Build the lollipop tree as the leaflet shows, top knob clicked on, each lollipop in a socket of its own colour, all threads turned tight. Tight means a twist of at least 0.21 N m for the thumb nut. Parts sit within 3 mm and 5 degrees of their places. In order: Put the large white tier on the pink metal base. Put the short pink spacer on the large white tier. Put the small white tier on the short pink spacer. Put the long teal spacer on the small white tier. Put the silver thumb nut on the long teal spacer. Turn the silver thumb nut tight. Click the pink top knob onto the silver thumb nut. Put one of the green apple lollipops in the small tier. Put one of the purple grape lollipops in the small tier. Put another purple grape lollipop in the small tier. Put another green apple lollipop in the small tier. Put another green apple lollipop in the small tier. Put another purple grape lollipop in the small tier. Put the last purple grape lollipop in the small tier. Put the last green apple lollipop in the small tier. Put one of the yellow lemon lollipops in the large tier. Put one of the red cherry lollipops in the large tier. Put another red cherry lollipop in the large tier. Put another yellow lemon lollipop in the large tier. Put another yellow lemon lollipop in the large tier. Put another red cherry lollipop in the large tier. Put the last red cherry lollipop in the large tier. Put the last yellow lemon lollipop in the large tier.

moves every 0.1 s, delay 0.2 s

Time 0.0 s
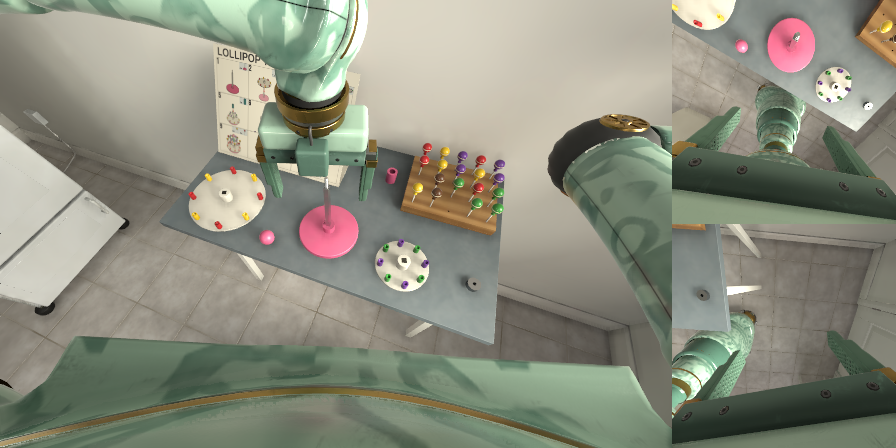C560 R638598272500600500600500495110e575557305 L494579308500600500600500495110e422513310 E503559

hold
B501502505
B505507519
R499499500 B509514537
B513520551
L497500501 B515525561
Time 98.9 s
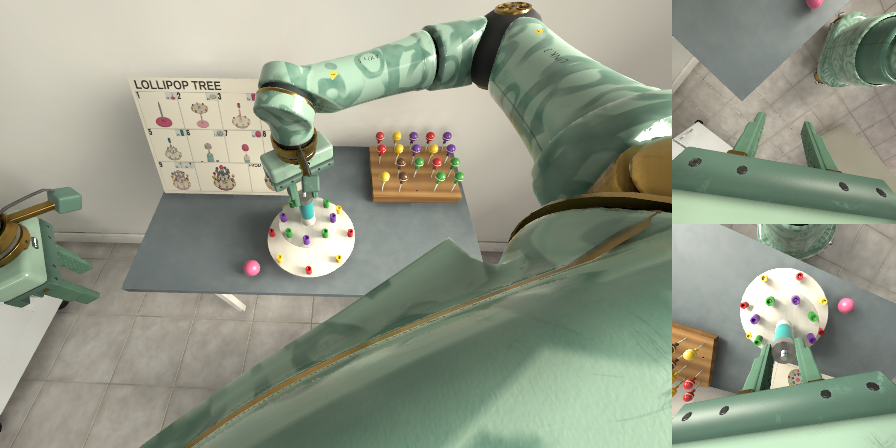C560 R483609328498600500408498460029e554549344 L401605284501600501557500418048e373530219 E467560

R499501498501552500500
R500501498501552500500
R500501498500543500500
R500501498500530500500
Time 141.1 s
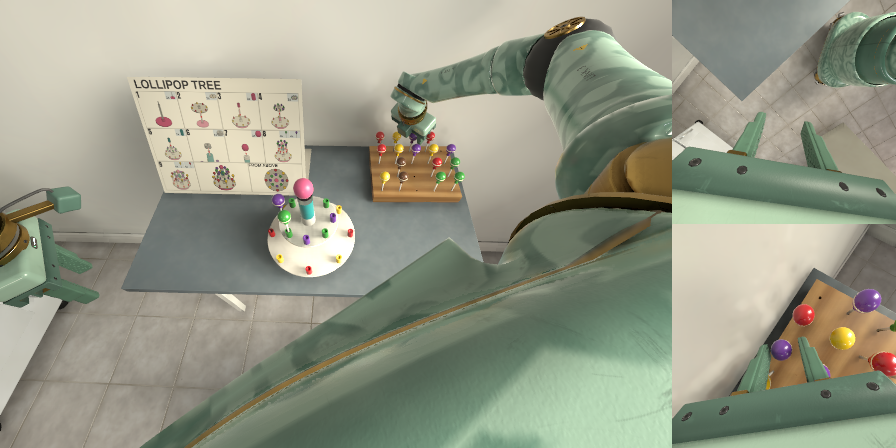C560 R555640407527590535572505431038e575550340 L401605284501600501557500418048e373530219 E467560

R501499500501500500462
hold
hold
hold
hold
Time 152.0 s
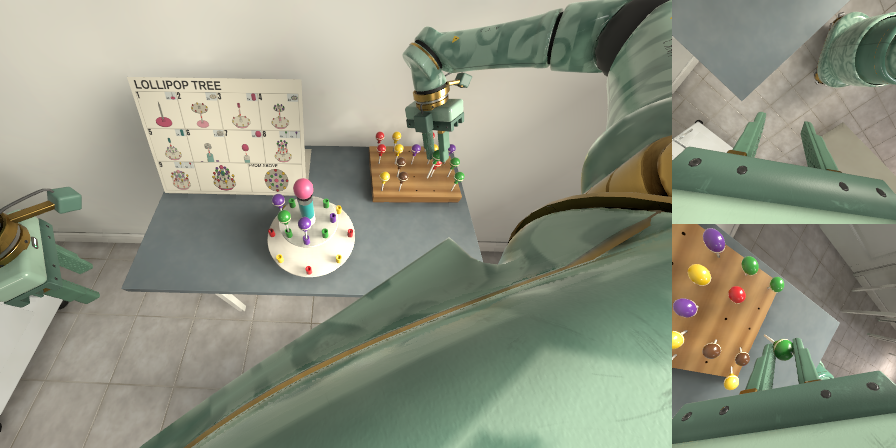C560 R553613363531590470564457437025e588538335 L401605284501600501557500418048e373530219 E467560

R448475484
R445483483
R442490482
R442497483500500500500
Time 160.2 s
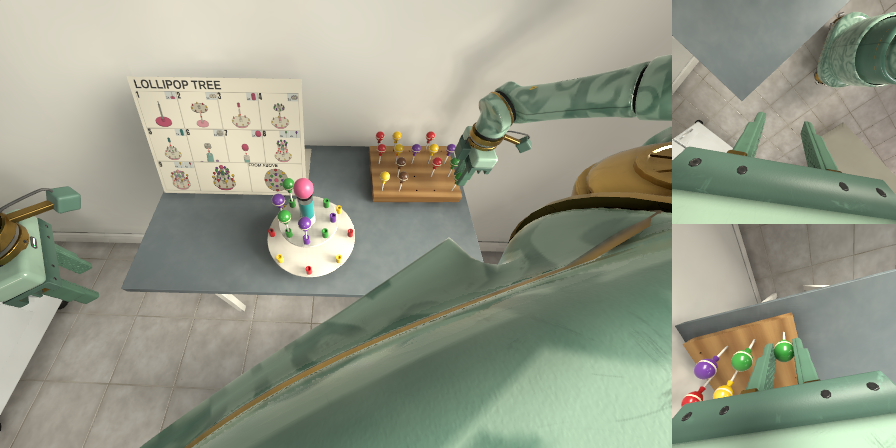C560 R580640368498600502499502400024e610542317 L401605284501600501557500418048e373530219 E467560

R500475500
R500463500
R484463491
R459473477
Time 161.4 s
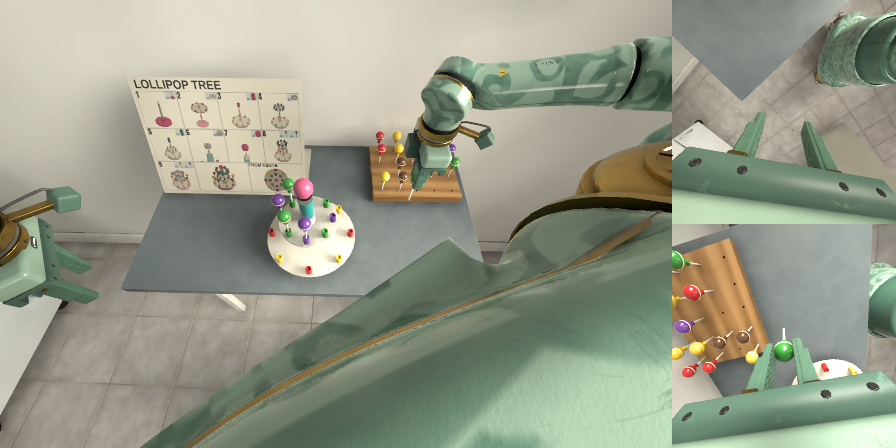C560 R537616343498600502500502400024e605542322 L401605284501600501557500418048e373530219 E467560

R446488469
R445487470
R445487470500499501500
R445487470
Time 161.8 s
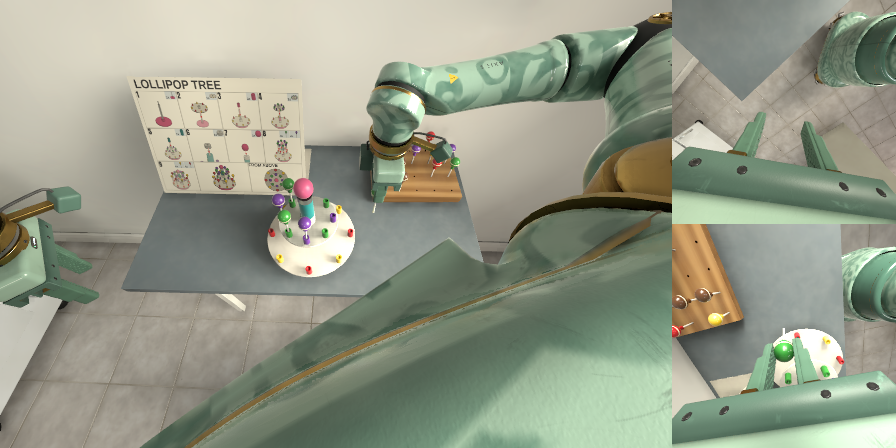C560 R514610330498600502500501400024e587546335 L401605284501600501557500418048e373530219 E467560

R454489474
R466492481
R480495489
hold
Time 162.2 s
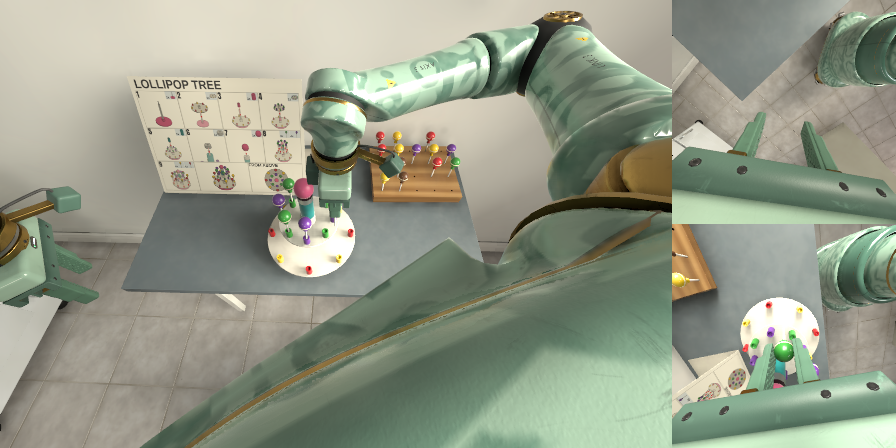C560 R495606319497600502501502400024e565549343 L401605284501600501557500418048e374530219 E467560

R499500499
hold
hold
hold
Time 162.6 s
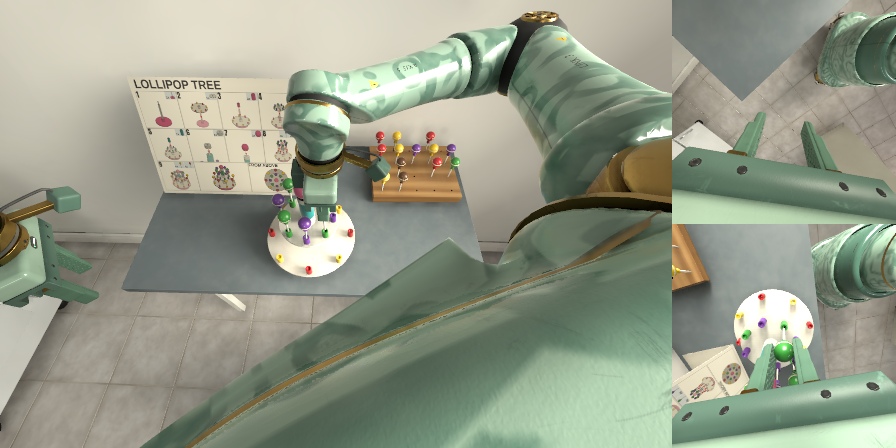C560 R493606318497600501501501400024e562549343 L401605284501600501557500418048e373530219 E467560

R501501499
R501503499499500500500
R500505500
R500505500
R500506500
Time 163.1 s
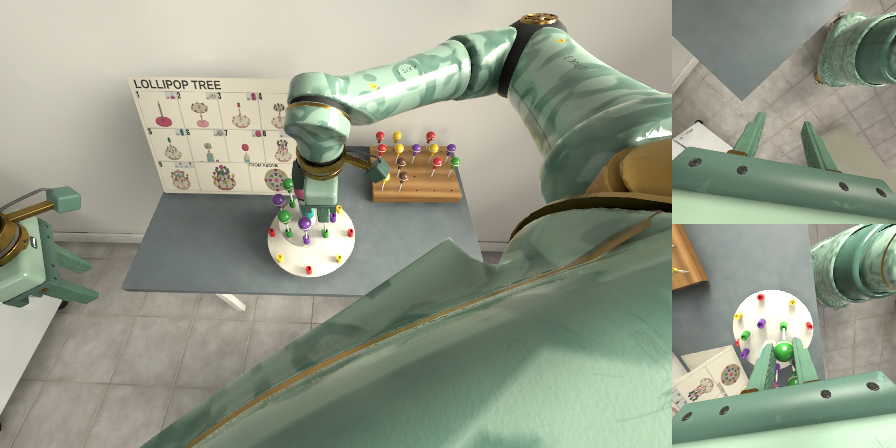C560 R493607318497600500501500400024e562550343 L401605284501600501557500418048e373530219 E467560

R501506499
R501505499500500501500
R502505499501500502500
R502505499
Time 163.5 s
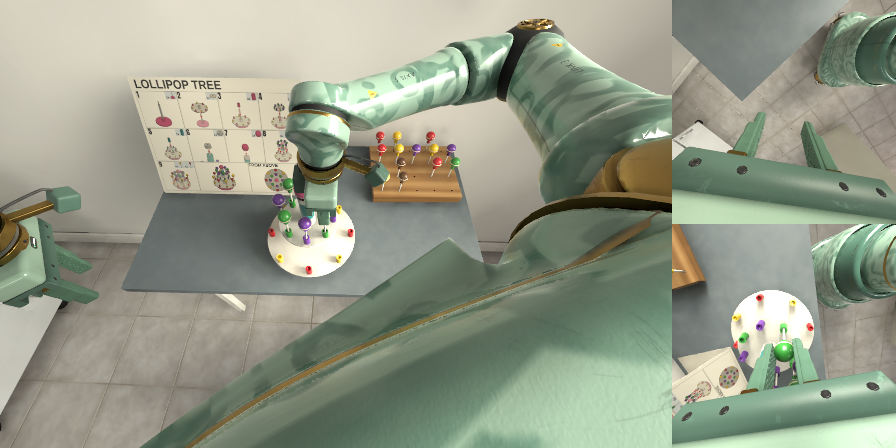C560 R493609318496600500501500400024e563551343 L401605284501600501557500418048e373530219 E467560

R501504499500500501500
R501504499
R501503499
hold
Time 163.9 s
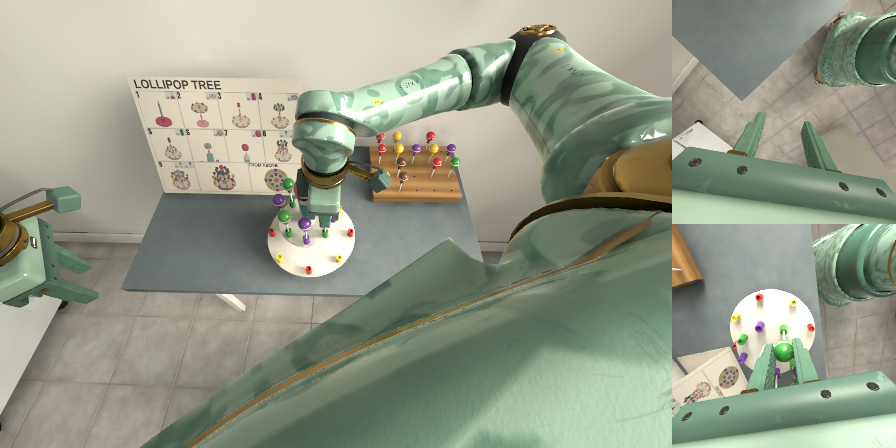C560 R493611318494600501500501400024e564553342 L401605284501600501557500418048e373530219 E467560

hold
R501500499500500500510
R501500499500500500508
hold
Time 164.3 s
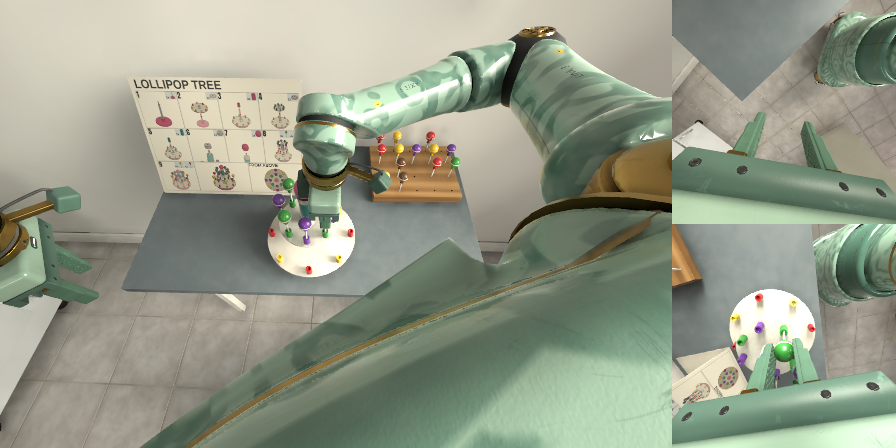C560 R493612318494600501500501400034e565553342 L401605284501600501557500418048e373530219 E467560

hold
R500498500
R500495500
R502489502
R507480508500498500500
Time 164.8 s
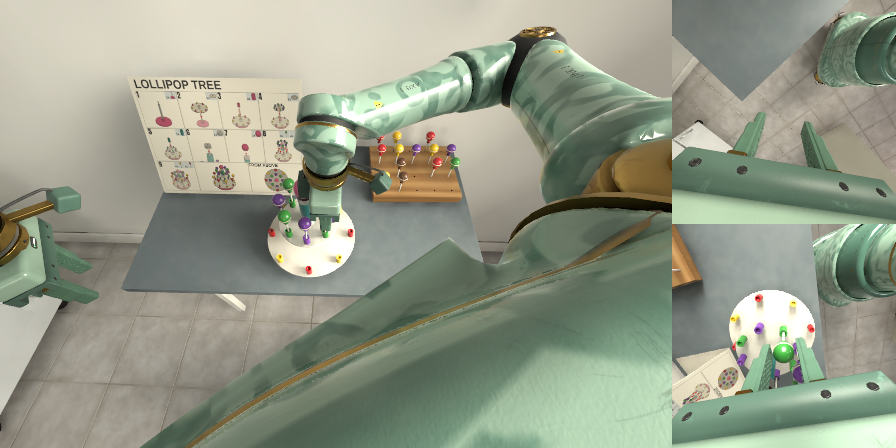C560 R493611318494600501500501400032e565553342 L401605284501600501557500418048e373530219 E467560

R516478518500494500500
R528488532499490499500
R538500543499487499500
R542506548500486499500
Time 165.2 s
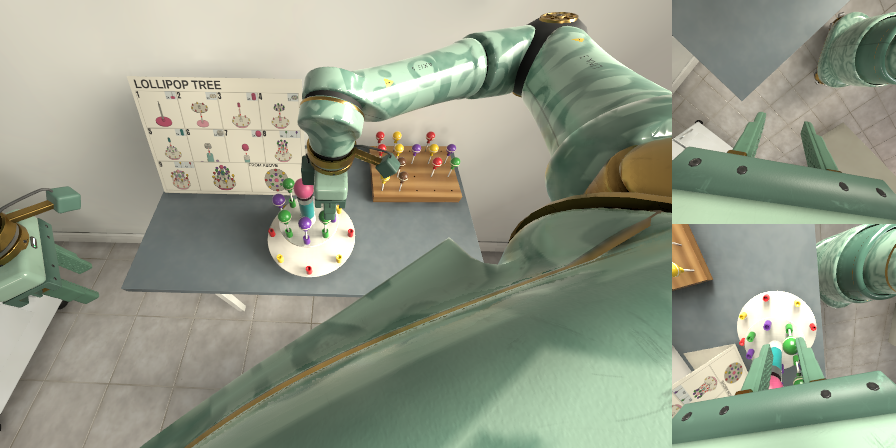C560 R498604323494600501506502400032e574546341 L401605284501600501557500418048e374530219 E467560

R541506548500485499500
R540505547500485499500
R541506547501485499500
R542507548501486499500
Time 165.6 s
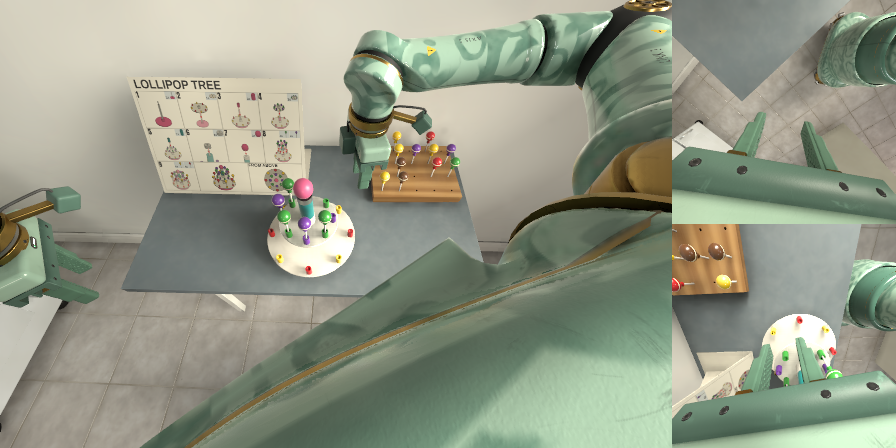C560 R514606344495600500527501404032e590543334 L401605284501600501557500418048e373530219 E467560

R540508547501486499500
R539511546501486499500
R538517544501486499500
R537524543501486499500
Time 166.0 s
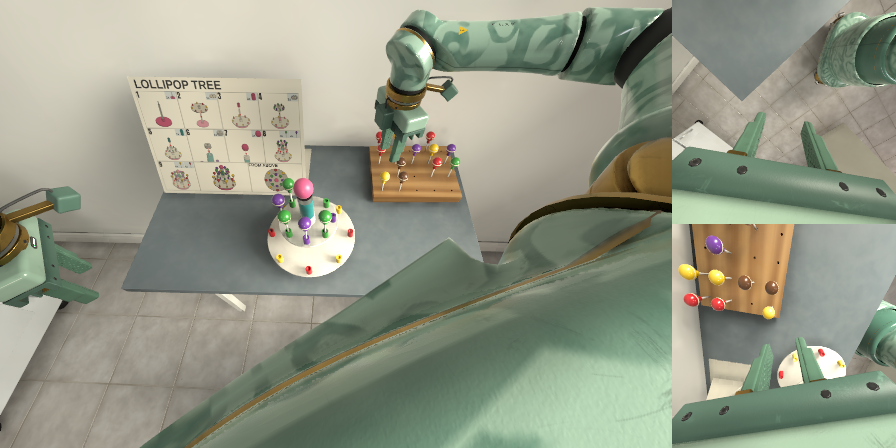C560 R531610365496600500547502412032e596542330 L401605284501600501557500418048e373530219 E467560

R535530541501487499500
R533533539501488499500
R529531536501489499500
R523524528501491499500
